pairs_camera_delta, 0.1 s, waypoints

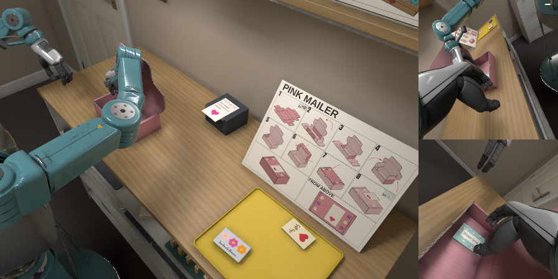R -323 -155 1148, 0 70 71, -66 -54 53, 64, tips 15 7 124, 21 86 126, 4 86 125. L -535 -214 1135, 0 70 71, -91 -29 29, 39, tips 15 -20 125, 21 -74 125, 4 -74 125. Base. Camera 1630, 0 -70 -71

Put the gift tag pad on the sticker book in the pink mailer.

R: position x=+82 y=+61 z=-74 rotation rx=-0.1 ry=+5.5 rz=+5.7 grip=-1 thumb thumb_x=+0 thumb_y=+0 thumb_z=+0 index index_x=+0 index_y=+0 index_z=+0 middle middle_x=+0 middle_y=+0 middle_z=+0 | L: position x=+1 y=+0 z=+0 rotation rx=-0.1 ry=+0.2 rz=+0.2 grip=+1 thumb thumb_x=+0 thumb_y=+0 thumb_z=+0 index index_x=+0 index_y=-1 index_z=+0 middle middle_x=+0 middle_y=+0 middle_z=+0 | base forward=+1 left=+0 turn_left=+0.0
